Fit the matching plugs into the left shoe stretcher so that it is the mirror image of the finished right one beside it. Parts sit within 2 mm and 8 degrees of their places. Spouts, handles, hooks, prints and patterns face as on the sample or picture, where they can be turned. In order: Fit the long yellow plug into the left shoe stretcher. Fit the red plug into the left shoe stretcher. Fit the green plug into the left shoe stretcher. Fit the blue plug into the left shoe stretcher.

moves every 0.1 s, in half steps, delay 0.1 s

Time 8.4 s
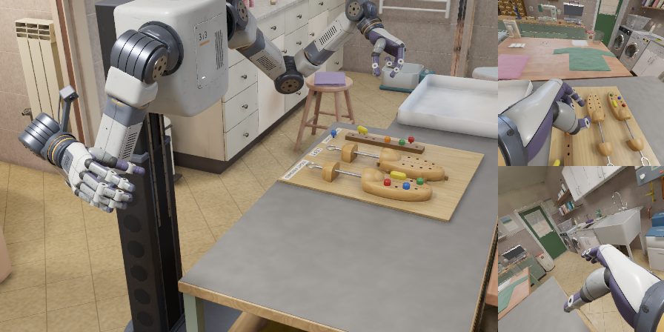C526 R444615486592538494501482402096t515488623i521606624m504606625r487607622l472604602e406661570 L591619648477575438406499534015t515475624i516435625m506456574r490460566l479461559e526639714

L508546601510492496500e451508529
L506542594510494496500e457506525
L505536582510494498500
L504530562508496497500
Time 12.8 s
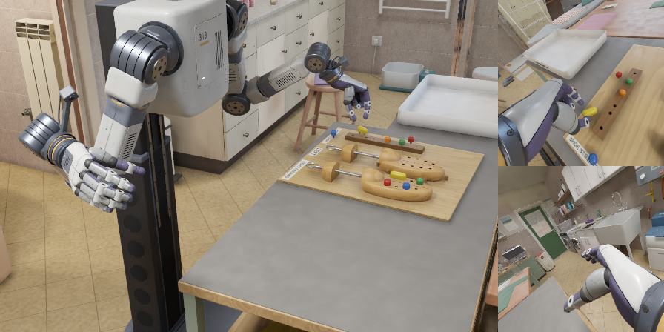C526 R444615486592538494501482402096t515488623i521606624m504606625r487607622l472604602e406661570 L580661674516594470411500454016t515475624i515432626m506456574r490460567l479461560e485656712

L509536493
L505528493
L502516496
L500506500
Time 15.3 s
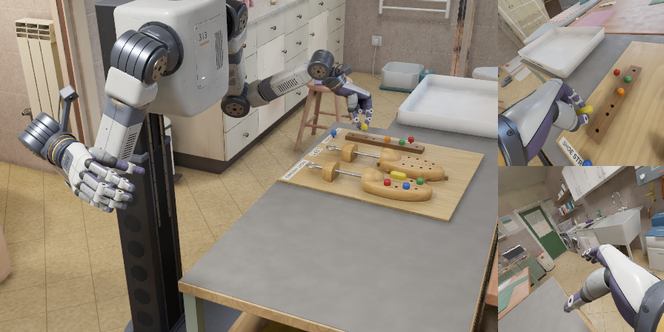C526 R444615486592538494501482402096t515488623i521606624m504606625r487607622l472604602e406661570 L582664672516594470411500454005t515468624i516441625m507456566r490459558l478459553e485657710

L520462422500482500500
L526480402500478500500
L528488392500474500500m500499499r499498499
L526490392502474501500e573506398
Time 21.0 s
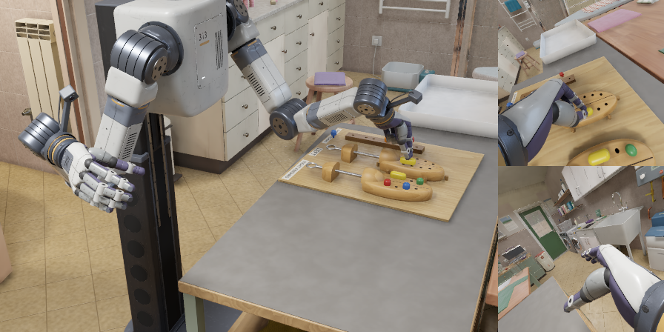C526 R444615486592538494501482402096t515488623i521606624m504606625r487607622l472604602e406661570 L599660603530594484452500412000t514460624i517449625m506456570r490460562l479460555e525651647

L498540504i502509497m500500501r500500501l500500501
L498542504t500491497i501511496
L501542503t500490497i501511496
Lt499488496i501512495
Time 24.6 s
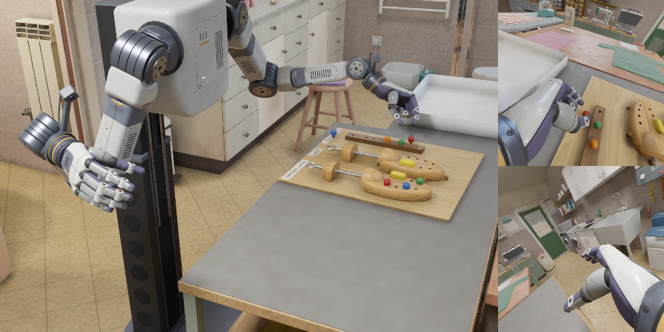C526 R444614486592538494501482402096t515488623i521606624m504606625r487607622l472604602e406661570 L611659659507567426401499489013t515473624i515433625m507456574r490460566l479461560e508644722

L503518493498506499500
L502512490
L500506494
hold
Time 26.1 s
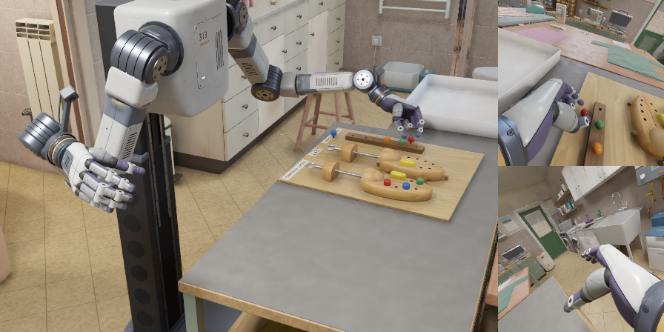C526 R445615486592538494501482402096t515488623i521606624m504606625r487607622l472604602e406661570 L614668654504564424400500495013t515473624i515433625m507456574r490460566l479461560e510647718

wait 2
L500500500
hold
Lt500495500i500504500
hold
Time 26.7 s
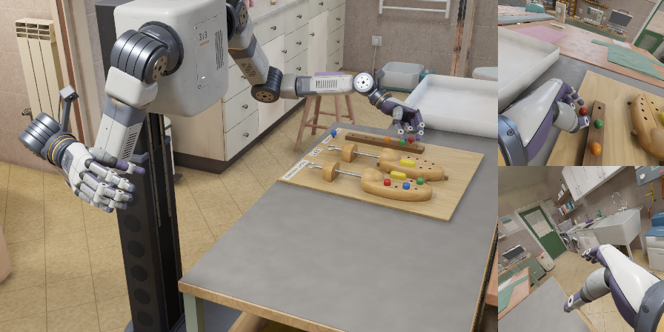C526 R444615486592538494501482402096t515488623i521606624m504606625r487607622l472604602e406661570 L614670653504565424400500495013t515473624i515433625m507456574r490460566l479461560e510647717

Lt500495500i500505500
Lt500495500i500505500
Lt500495500i500505500
Lt500498499i500502499
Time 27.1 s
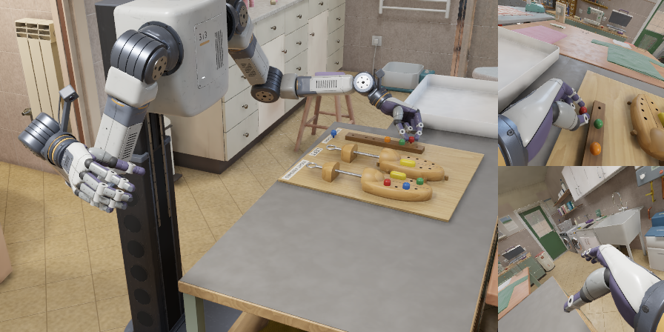C526 R444615486592538494501482402096t515488623i521606624m504606625r487607622l472604602e406661570 L614670653504564424400500495005t515467625i515438626m507456574r490460566l479461560e510647717

Lt500494498i501506498m500500499r500500499l500500499
Lt501490496i502510496m500500497r500500497l500500497
Lt501489496i502511496
Lt501489497m500500497r500500497l501500497
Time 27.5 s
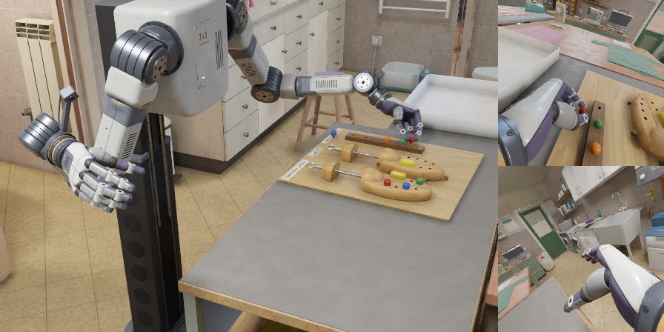C526 R444615486592538494501482402096t515488623i521606624m504606625r487607622l472604602e406661570 L614670653504565424400500495004t515466624i516439625m507456573r490460564l479461558e510647717

Li501510497m500500497r500500497
Lt501490497i501508498m500500497l501499498
Lt501494498i501505499m500500497r500500497l500499498
L500496500t501495499i501504499m500500497r500499498l500499498
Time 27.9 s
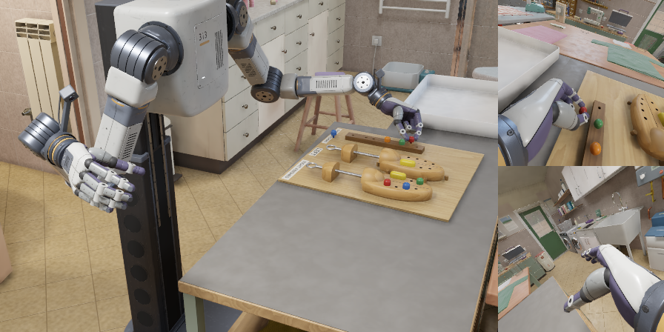C526 R444615486592538494501482402096t515488623i521606624m504606625r487607622l472604602e406661570 L614670653504565424400500495004t515466624i516440625m507456569r490460561l479460555e510647717

L500480500
L500462496500502500500r500499500
L494450478500512500500
L490446457500522500500
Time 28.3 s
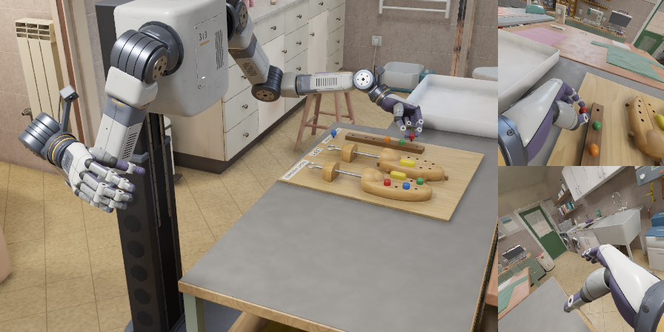C526 R444615486592538494501482402096t515488623i521606624m504606625r487607622l472604602e406661570 L614666653504565424400500495004t515467624i516439625m507456566r490459559l479460553e511646717

L487462438501530498500
L485480427501536498500
L481492421500540500500m500500501l500500501
L482492423500540500500
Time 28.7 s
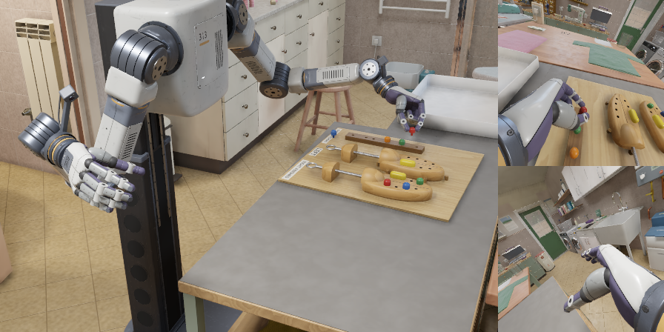C526 R444615486592538494501482402096t515488623i521606624m504606625r487607622l472604602e406661570 L610658641489565425401501515004t515467625i516439625m507456566r490459559l479459553e518644716

L482492423501540498500
L482492423501538498500
L484494428500536500500
L487500438500530500500
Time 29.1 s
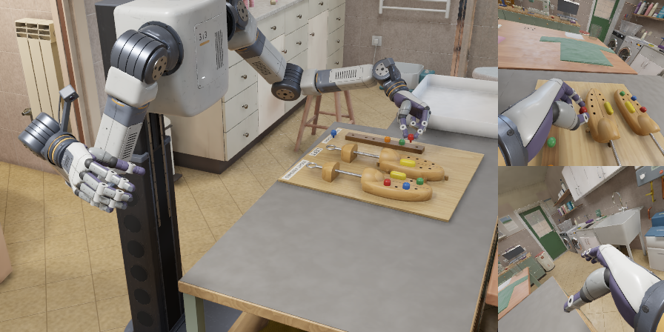C526 R444615486592538494501482402096t515488623i521606624m504606625r487607622l472604602e406661570 L606656625469565431409501542004t515467624i516439625m507456567r490459559l478459554e528643707

L491512459500520500500
L494524478500512500500
L497522492
L499516497
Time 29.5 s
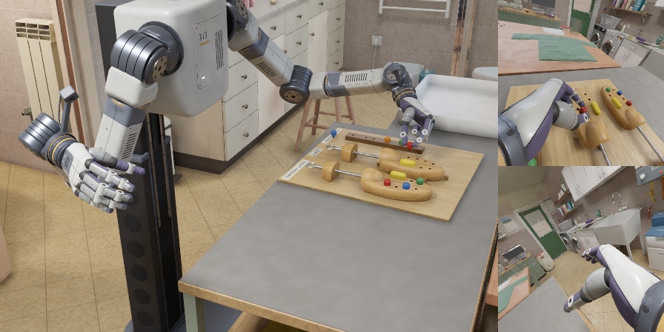C526 R444615486592538494501482402096t515488623i521606624m504606625r487607622l472604602e406661570 L603658616458565437417501556004t515467624i516439625m507456567r490459559l478459554e533643700

hold
hold
hold
hold
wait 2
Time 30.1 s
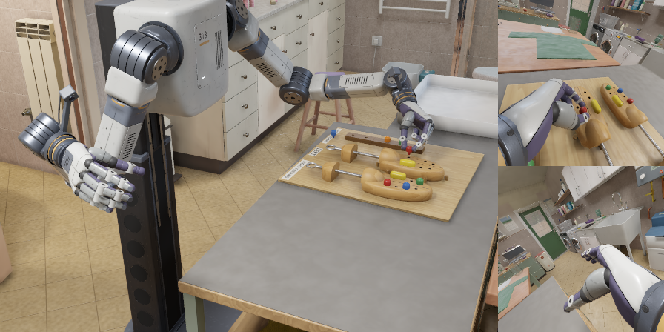C526 R444615486592538494501482402096t515488623i521606624m504606625r487607622l472604602e406661570 L603660616458565437417501556004t515467624i516439625m507456567r490459559l478459554e533644699

hold
L500510500501500498500
L500518500
L500522500
L500518500
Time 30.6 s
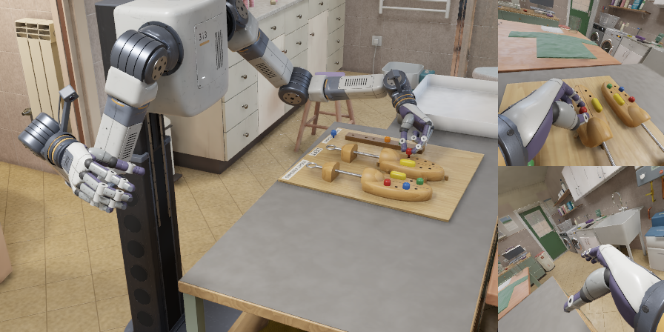C526 R444615486592538494501482402096t515488623i521606624m504606625r487607622l472604602e406661570 L603663616458566437417502556004t515467625i516439625m507456567r490459559l478459554e532644699

L499512502
hold
Lt500493498i500506498m500500499l500500499
Lt500492498i500508498m500500498r499499499
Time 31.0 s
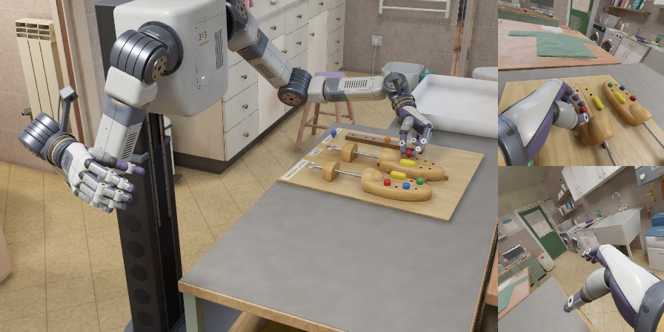C526 R444615486592538494501482402096t515488623i521606624m504606625r487607622l472604602e406661570 L603664616459566437417502556004t516467625i516439625m507456567r490459559l478459554e532645698

Lt501491497i501509498m500500497r499499498l500499498
Lt500490497i501510497r500499498
Lt500492498i501508498
L500502500t500498499i500503499m500500501r500500501l500501501
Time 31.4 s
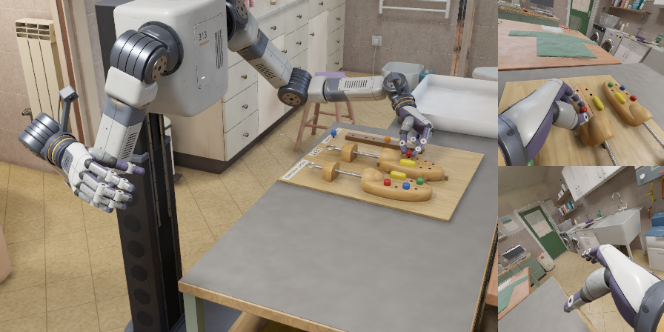C526 R444615486592538494501482402096t515488623i521606624m504606625r487607622l472604602e406661570 L603664616459566437417502556003t516466624i515439625m507456564r490458557l478459552e532645698

L500498500t500501500i500499500
L500490500t500503500i500497500
L500480500t500504500i500496500
L501476498
L501482498i500499500m500500502r500500502l501501502
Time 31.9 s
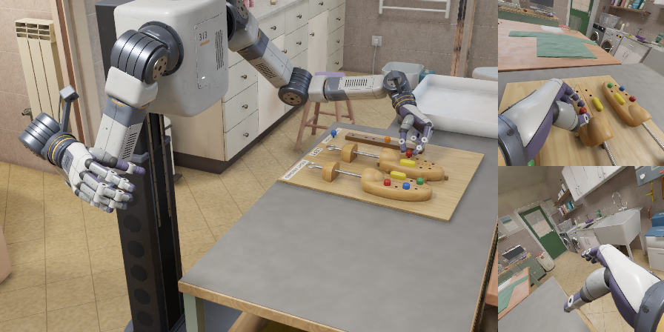C526 R445615486592538494501482402096t515488623i521606624m504606625r487607622l472604602e406661570 L603662616458566437417502556008t516469624i515436625m507456565r490458558l478460553e532644699

L501490498t499501500m500500504l501501504
Lt499501500m499500504r500503504
Lm499499504r500502504l501500504
Lm500499503r500501504l500500502
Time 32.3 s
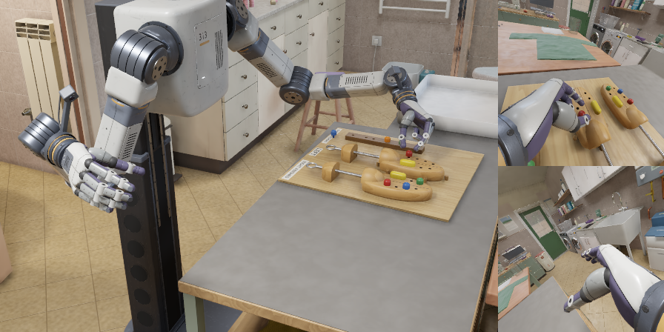C526 R444615486592538494501482402096t515488623i521606624m504606625r487607622l472604602e406661570 L603660616459566437417502556011t516471624i515435626m507456569r490459561l478461557e533643699

Lt500495500i500505500m500501505r500500503l500500502
hold
Li500506500
Lt500496500i501506500
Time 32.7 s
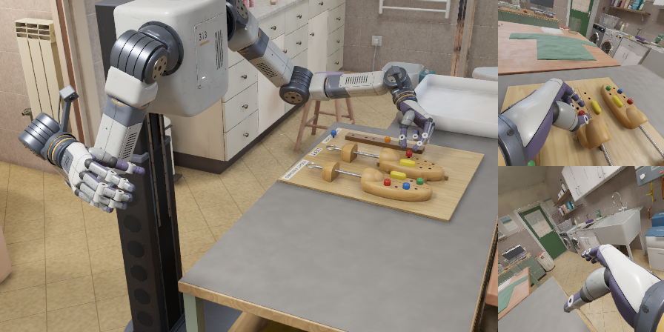C526 R444615486592538494501482402096t515488623i521606624m504606625r487607622l472604602e406661570 L603660616459566437417502556006t515468624i516438626m506457574r490460565l478461559e533643699

Lt500496500i501506500
Lt500496500i501506500
Lt499496500i500506500
Lt499496500
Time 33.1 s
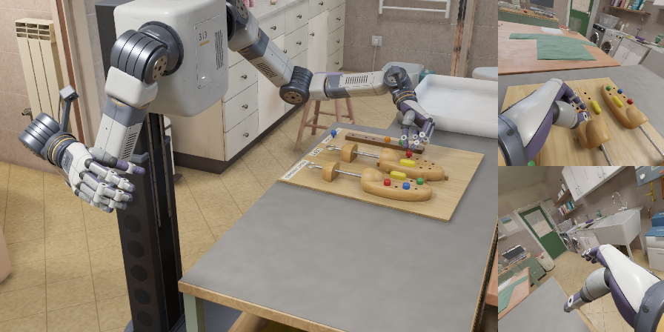C526 R444615486592538494501482402096t515488623i521606624m504606625r487607622l472604602e406661570 L603660616458566437417502556000t516463624i516445626m506457575r490460566l478461559e533643699

Lt499495500
Lt501497499i501504499
Lt501495498i501505498m500500498r500499498l501500498
Lm500500497
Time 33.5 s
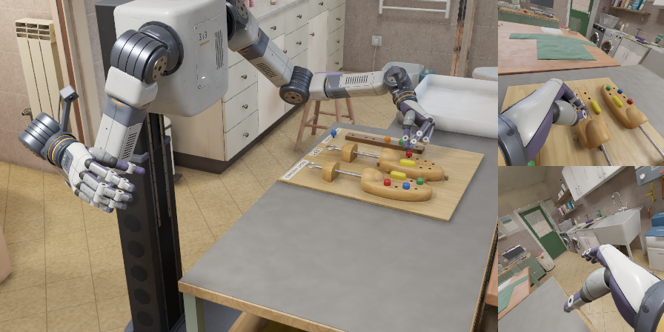C526 R444615486592538494501482402096t515488623i521606624m504606625r487607622l472604602e406661570 L603660616458566437417502556000t515461625i517449625m506457575r490460566l478461559e533643699

L500502500t500494498m500500497r500500497l501500497
L500512500m500500497r500500497
L497522501m500500497l500499498
L497528501t501495499
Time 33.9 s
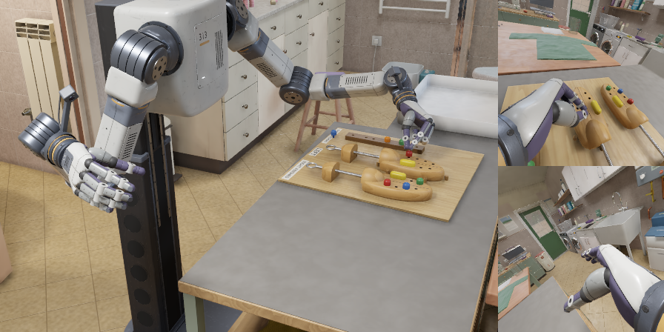C526 R444615486592538494501482402096t515488623i521606624m504606625r487607622l472604602e406661570 L603660616459566437417502556000t515460624i517449625m506457571r490460562l479461556e533644699

L498532504t501490497i502512496
L498538504t502477491i504524489m500499499r500499499
L496546505t503467483i507536479m500499498r500499498l500500498
L494552504t502467482i506536478m500500497r500500497
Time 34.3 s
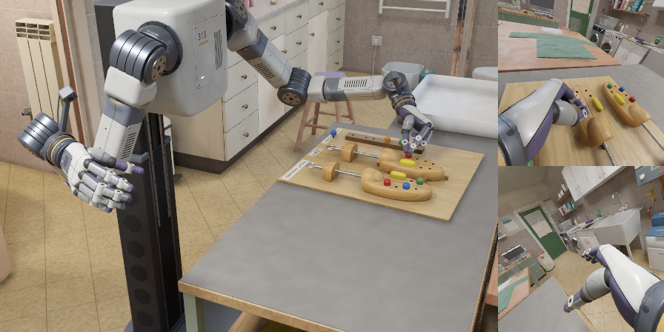C526 R444615486592538494501482402096t515488623i521606624m504606625r487607622l472604602e406661570 L603663616459565436417503556000t518459624i518449626m506457569r490459561l479460555e532645698

L494560504m500500497r500499497l500499498
Lm500500497l500499498
Lr500499498l500499498
Li506536478m500499498
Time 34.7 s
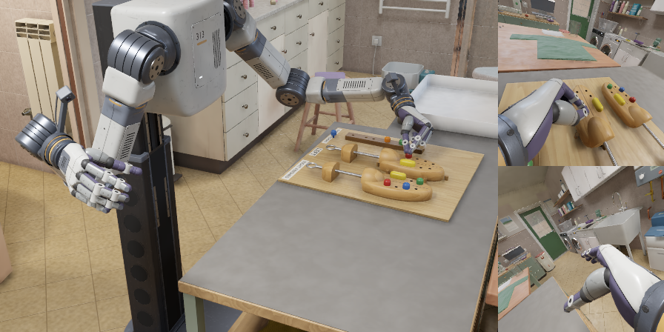C526 R443615486593537494501482402096t515488623i521606624m504606625r487607622l472604602e406661570 L603664616460564435417505556000t519458624i518449626m506456565r490458558l478459553e531645698

Lr499499499
L495556502t501469483i505535478
L497540501t499479490i503525487m500500502r500500501l501501501
L498518499t497499498i500503497m500500506r501503504l501502505
L499486502507496503500t496514501i497485501m500501510r500502508l501502507
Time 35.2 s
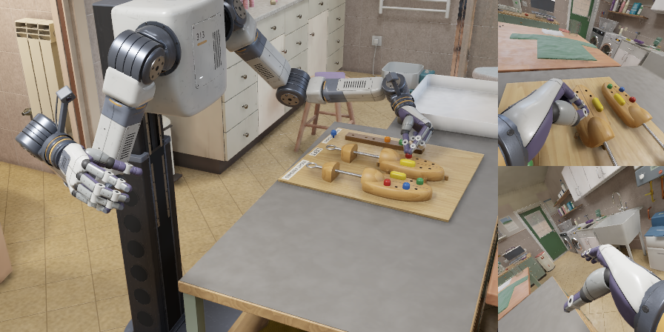C526 R443615486593538494501482402096t515488623i521606624m504606625r487607622l472604602e406661570 L603663616460565435417504556000t519458624i518449626m506455564r490458557l478459552e531645698

L498458510506490502500t496515501i496481501m500501508r500501507
L497456527504478502500t497515501i497483500m500501505l500500504
L493476543506468500500t499505500i499495499r500500502
L490496550506462500500i500501499l500500501
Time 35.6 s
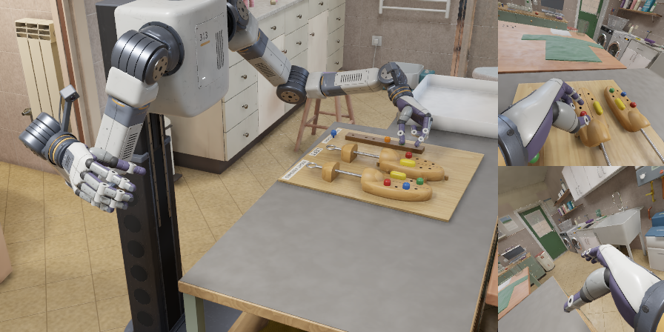C526 R445614486592538494501482402096t515488623i521606624m504606625r487607622l472604602e406661569 L603657619465567434412501547015t515474624i515431626m506457574r490460565l479461559e530644703

L493500549506460500500
L493500547506460500500i500502500
L493500549506460500500
L491500548506460500500
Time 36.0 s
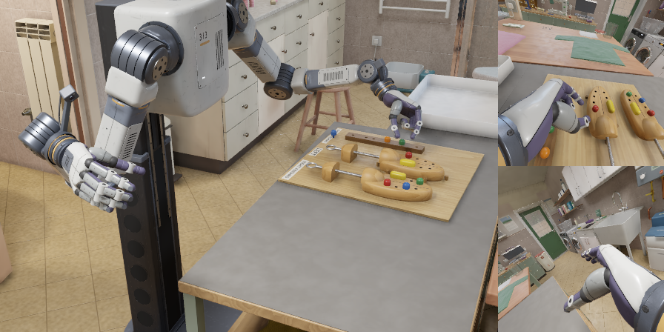C526 R445614486592538494501482402096t515488623i521606624m504606625r487607622l472604602e406661570 L602657629485570430402499520014t515473624i515433625m506457574r490460566l478461560e521644713

L493500549506460500500
L493500547506460500500
L493500547506460500500
L491500546506460500500
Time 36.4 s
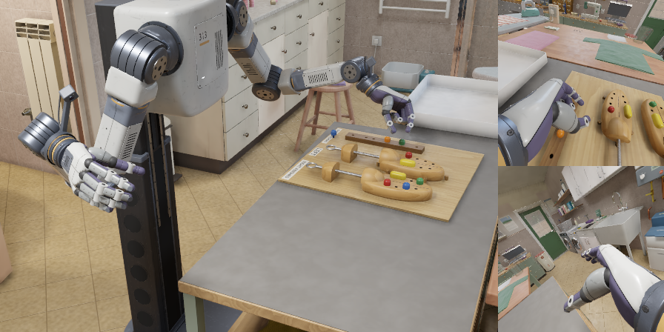C526 R444614486592538494501482402096t515488623i521606624m504606625r487607622l472604602e406661570 L602657640505573432400499491013t515473624i515433625m506457574r490460566l478461560e511646717

L492500544506462500500
L494502541506464500500
L496504535506468500500
L500512522504476500500
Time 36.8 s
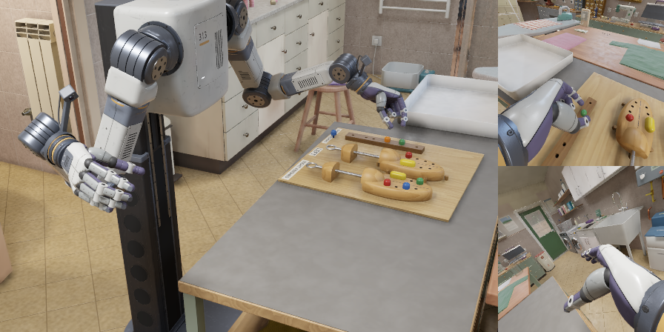C526 R444614486592538494501482402096t515488623i521606624m504606625r487607622l472604602e406661570 L601657649522576439406499465013t515473624i515433625m506457574r490460566l478461560e504651715

L503520503502486501500
L504522495
L505514493500498500500
L503506497
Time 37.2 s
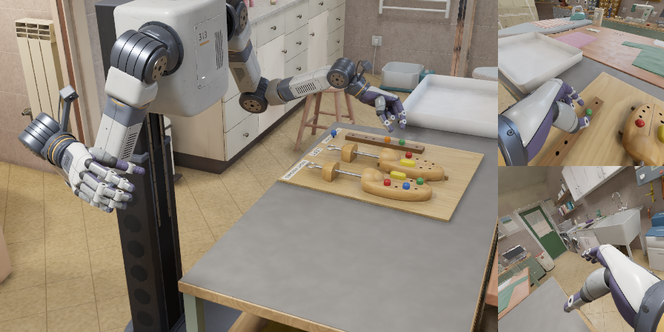C526 R444615486592538494501482402096t515488623i521606624m504606625r487607622l472604602e406661570 L602660650527577442410500457013t515473624i515433625m506457574r490460566l478461560e501654711

hold
hold
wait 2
L507514494
L515526489
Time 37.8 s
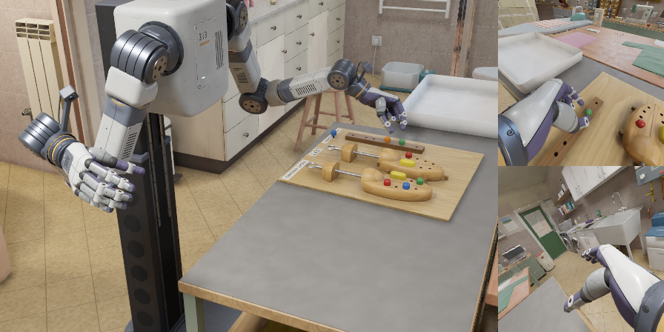C526 R444615486592538494501482402096t515488623i521606624m504606625r487607622l472604602e406661570 L602661650528577442410500457013t515473624i515433625m506457574r490460566l478461560e501654710

L517534485
L513532484
L507524488
L504514491
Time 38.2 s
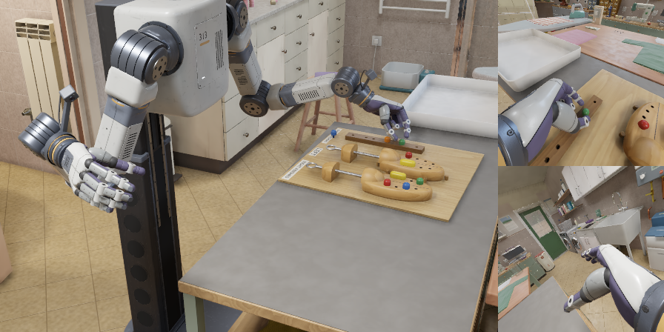C526 R445615486592538494501482402096t515488623i521606624m504606625r487607622l472604602e406661570 L605667647528577442410500457013t515473624i515433625m506457574r490460566l478461560e501656707

hold
hold
hold
Lt500495500i500505500
hold
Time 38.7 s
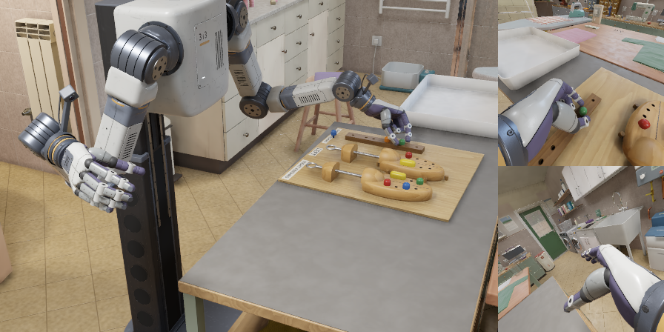C526 R444615486592538494501482402096t515488623i521606624m504606625r487607622l472604602e406661570 L605669646528577442410500457013t515473624i515434625m506457574r490460566l478461560e501657706

Lt500495500i500505500
Lt500496500i500505500
Lt500496500i500505500
Lt500498499i500502499
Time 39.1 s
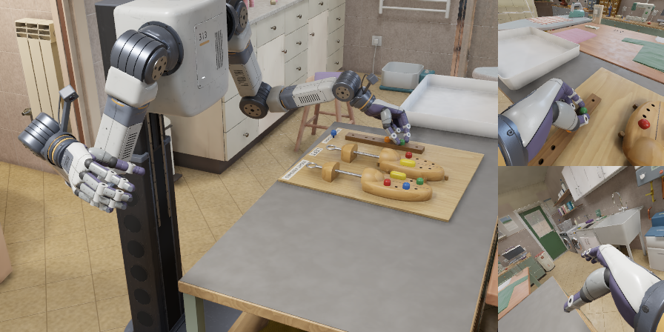C526 R444615486592538494501482402096t515488623i521606624m504606625r487607622l472604602e406661570 L605669646528577442410500457006t515469625i515439626m506457574r490460566l478461560e501657706

Lt500494498i501506498m500500498r500500499l500500498
Lt501492497i502508497m500500497r500500497l501500497
Lt501495499i501504499m500500497
Lt500496499m500500497r500500497l501500497
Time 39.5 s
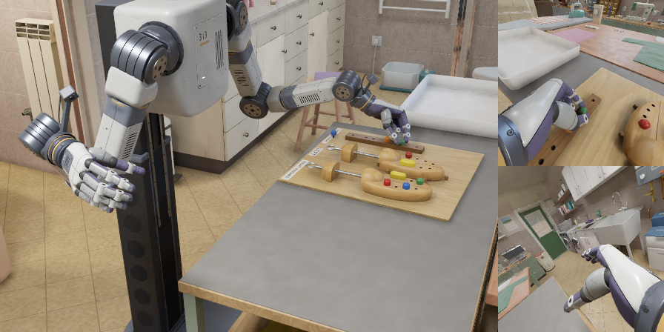C526 R444615486592538494501482402096t515488623i521606624m504606625r487607622l472604602e406661570 L605669646528577442410500457004t515467624i516440625m506457573r490460564l479461558e501657706

Lm500500497r500500497
Lm500500497
Lm500500497r500499498l500499499
L500492500
L500476500
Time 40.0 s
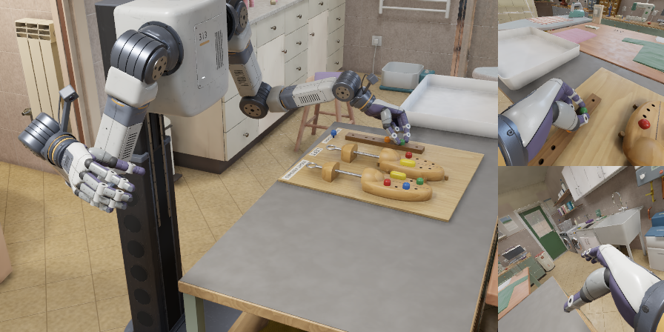C526 R444615486592538494501482402096t515488623i521606624m504606625r487607622l472604602e406661570 L605669646528577442410500457005t515468624i516440626m506456568r490460560l479460555e501657706

L503458493
L505448478500502500500
L507452451500504500500
L512470420499506502500
